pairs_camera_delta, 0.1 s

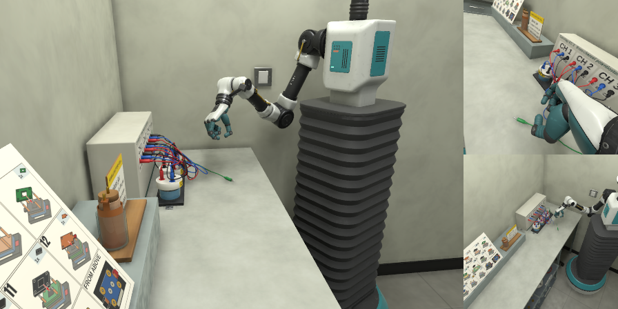R -35 -55 1258, 24 97 7, -73 23 -64, 13, tips 17 27 106, 17 67 108, 6 43 74, -10 41 66, -21 39 59. Base. Camera 512, 0 -95 -33

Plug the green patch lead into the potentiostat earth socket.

position x=+0 y=+55 z=+18 rotation rx=-1.5 ry=-0.1 rz=-1.2 grip=+1 thumb thumb_x=+0 thumb_y=+0 thumb_z=+0 index index_x=+0 index_y=+0 index_z=+0 middle middle_x=+0 middle_y=+0 middle_z=+0 ring ring_x=+0 ring_y=+0 ring_z=+0 little little_x=-1 little_y=+1 little_z=+0 | base forward=+0 left=+0 turn_left=+0.0
